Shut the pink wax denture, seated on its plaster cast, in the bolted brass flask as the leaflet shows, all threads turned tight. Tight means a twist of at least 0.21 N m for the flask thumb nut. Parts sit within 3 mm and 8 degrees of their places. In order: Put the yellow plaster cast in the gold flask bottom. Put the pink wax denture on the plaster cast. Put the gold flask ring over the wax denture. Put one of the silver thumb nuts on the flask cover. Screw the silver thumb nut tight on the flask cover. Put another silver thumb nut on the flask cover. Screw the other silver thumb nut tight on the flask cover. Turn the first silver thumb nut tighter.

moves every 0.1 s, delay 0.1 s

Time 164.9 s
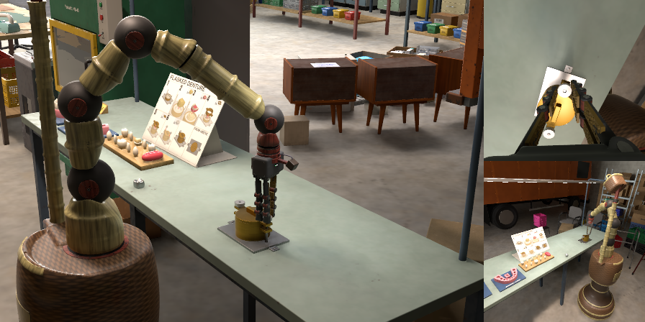C520 R516702702500600500427501432029e429576694

R498499499499559500500
R498499500499558500500
R498499500499558500500
R499499500500559500500
R499499500500559500500
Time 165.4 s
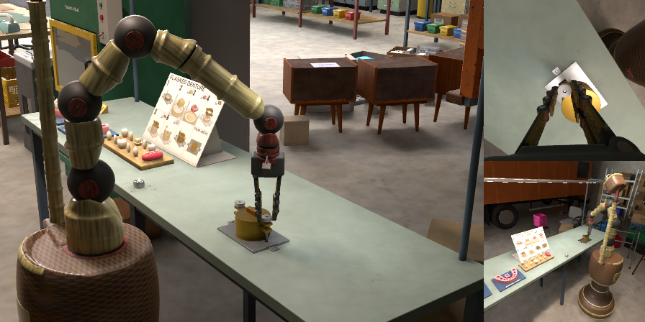C520 R516702702500600500403500525028e429576694

R499499500500559500500
R499499500500558500500
R499499500500558500500
R499499500500558500500
R500499500500559500500
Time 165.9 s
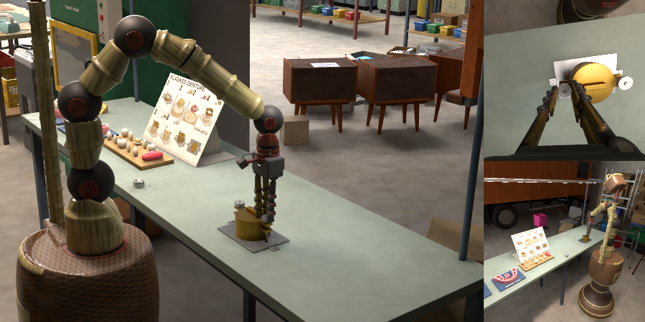C520 R515702702500600500470500595028e429576694

R500499500500559500500
R500499500500559500500
R500499500500558500500
R500499500499558500500
R500499500499559500500
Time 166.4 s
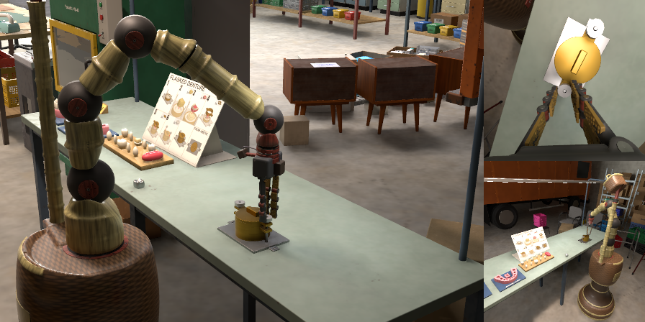C520 R515702702500600501565500576028e429576694

R500499500499559500500
R500499500499559500500
R500499499499558500500
R500499499499558500500
R500499499500558500500
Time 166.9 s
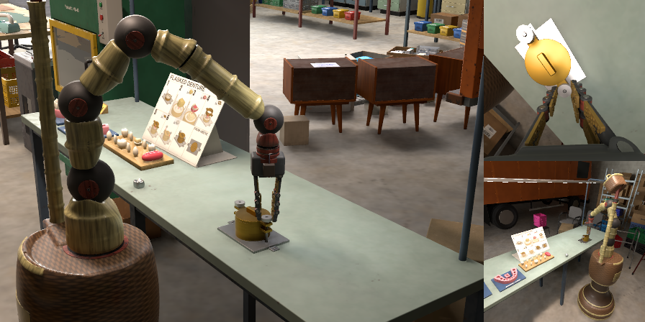C520 R516702702500600500600500496028e429576694

R500499499500559500500
R500499499500559500500
R500499499499556500510
R500499499499539500500
R499499499500520500500
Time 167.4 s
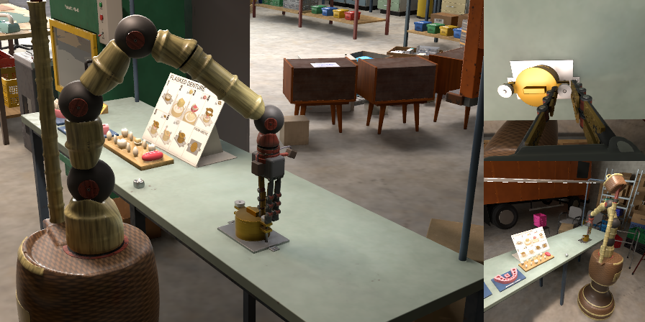C520 R516702702500600500550500414028e429576694

R499499499500507500500
hold
hold
hold
hold
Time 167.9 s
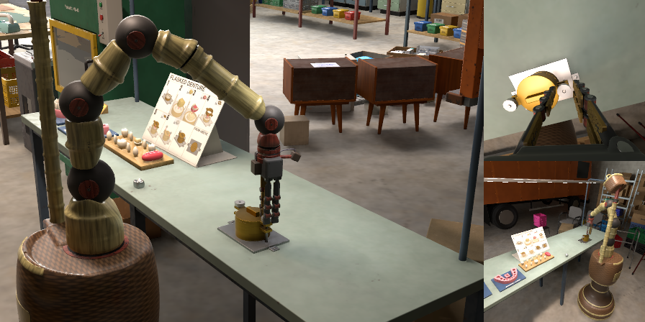C520 R516703702500600500534500406039e430576694

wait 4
R498498499
hold
hold
hold
R499499500500477500500
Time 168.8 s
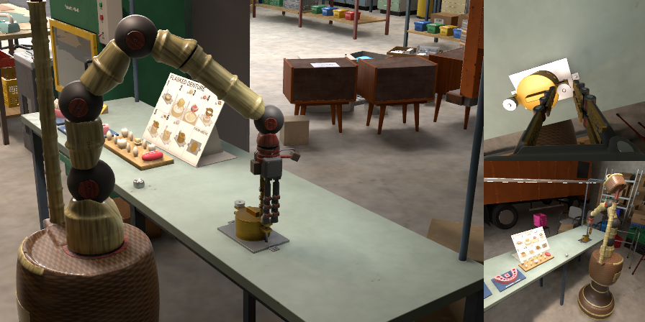C520 R516702702500600500534500406039e429576694

R499499501501455500500
R499498501501442500500
R499498500501441500500
R499498499500441500500
R499499499500441499500
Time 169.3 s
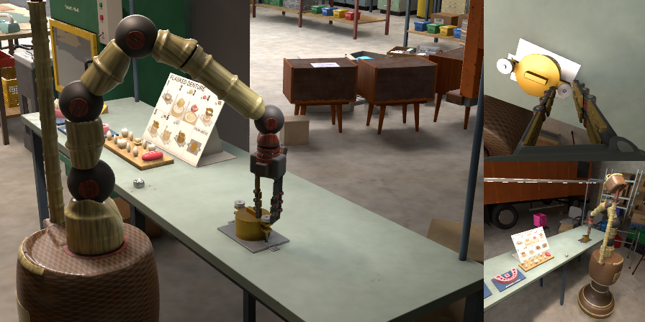C520 R516702702500600500595501468039e429576694

R498498500500441499500
R498498500501441500500
R498498500500441501500
R499499499500441500500
R499499500501441500500
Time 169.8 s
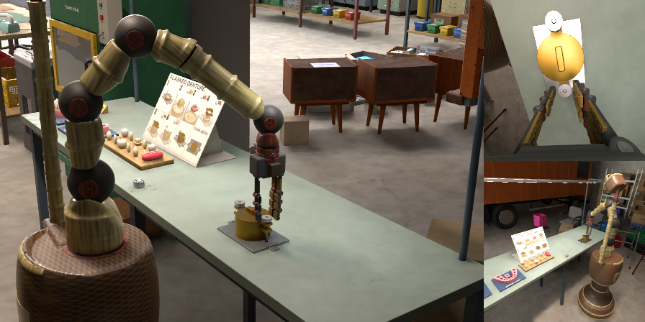C520 R515702702500600500577500564039e429576694

R499499499501441500500
R499498499500441500500
R499498499500441500500
R499498500500441500500
R499499500501441500500
